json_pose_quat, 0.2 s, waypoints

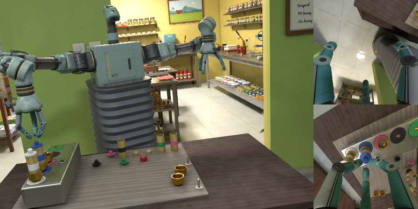R 511 -503 245, 0 0 -100, -31 95 0, 18, tips 0 -17 147, 16 9 146, -13 8 146. L 304 439 338, 0 -1 -100, 53 -85 0, 142, tips 0 82 147, 71 -41 147, -71 -41 147. Base. Camera 1654 -521 561, -88 41 -23, 44 89 -10
{"right": {"position": [0.511, -0.503, 0.245], "rotation": [0.001, 0.157, -0.988, -0.002], "gripper": 0.018, "thumb": [0.000, -0.017, 0.147], "index": [0.016, 0.009, 0.146], "middle": [-0.013, 0.008, 0.146]}, "left": {"position": [0.304, 0.439, 0.338], "rotation": [0.002, 0.961, 0.277, -0.002], "gripper": 0.142, "thumb": [0.000, 0.082, 0.147], "index": [0.071, -0.041, 0.147], "middle": [-0.071, -0.041, 0.147]}, "base": [0.000, 0.000, 0.000]}

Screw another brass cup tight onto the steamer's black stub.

{"right": {"position": [0.511, -0.502, 0.264], "gripper": 0.038, "thumb": [0.000, -0.027, 0.147], "index": [0.024, 0.013, 0.146], "middle": [-0.023, 0.013, 0.146]}, "left": {"rotation": [0.003, 0.961, 0.277, -0.002]}}
